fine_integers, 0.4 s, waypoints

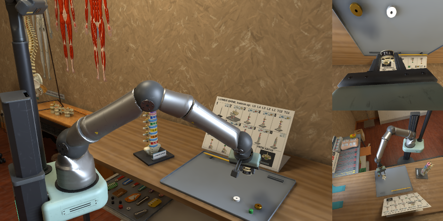R 639 -308 123, 53 30 -79, -50 87 -1, 37. Base. Camera -198 -1058 754, 49 81 -33, 85 -52 -1
63940,-30817,12309,-6485,24102,2114,3684,0,0,0

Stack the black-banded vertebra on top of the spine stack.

60179,-18303,20035,-10447,22926,3585,2898,9,-16,-5
